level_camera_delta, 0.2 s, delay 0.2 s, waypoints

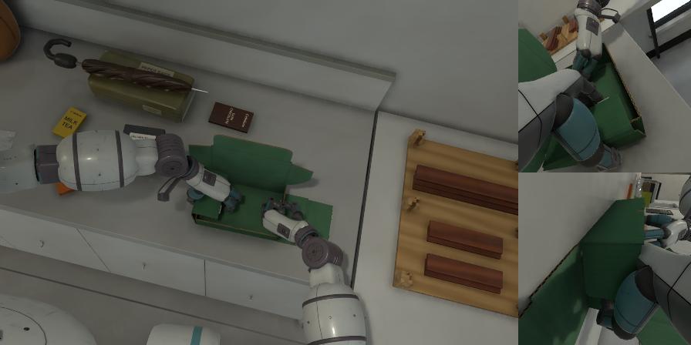R 187 1306 524, 14 50 85, -99 0 16, 0, tips 23 44 133, 29 62 134, 8 56 78. L -16 1302 508, -4 100 -1, -99 -4 11, 79, tips 21 -7 153, 29 -107 154, 6 -106 155. Base. Camera 1342, 8 90 42, 100 -9 0

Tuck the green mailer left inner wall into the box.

R500502500501500500501t504519489i503483488m500500500 L504501500500500500531t501518499i500486500m500486500 B500500500
